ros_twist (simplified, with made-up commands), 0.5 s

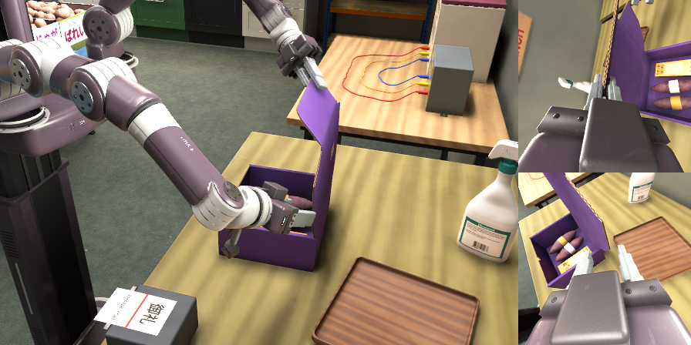R 678 -194 1106, 39 77 -50, 89 -46 0, 48. L 644 109 1239, 62 -62 -48, -63 -3 -78, 13. Base. Camera 833 -945 1659, -25 82 -52, 95 30 2

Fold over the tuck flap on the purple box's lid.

right_twist: {linear: {x: 0.000, y: 0.000, z: 0.000}, angular: {x: 0.00, y: 0.00, z: 0.00}}
right_gripper: {position: 0.048}
left_twist: {linear: {x: -0.020, y: -0.001, z: -0.021}, angular: {x: 0.03, y: -0.40, z: 0.01}}
left_gripper: {position: 0.013}
cmd_vel: {linear: {x: 0.000, y: 0.000}, angular: {z: 0.000}}
